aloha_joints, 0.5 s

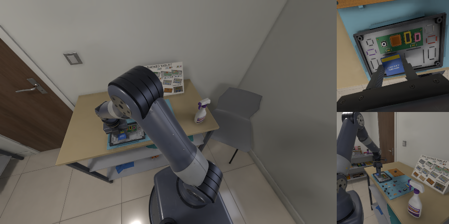R joints -43 43 84 0 53 38, 412 324 48, 0 0 -100, 8 -100 0, 47. Torso joints 429. Base. Camera 15 136 675, 61 -16 -77, -25 -97 0
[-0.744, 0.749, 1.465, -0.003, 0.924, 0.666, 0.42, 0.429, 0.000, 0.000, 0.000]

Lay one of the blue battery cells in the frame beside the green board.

[-0.755, 0.756, 1.457, 0.005, 0.933, 0.747, 0.37, 0.429, 0.000, 0.000, 0.000]
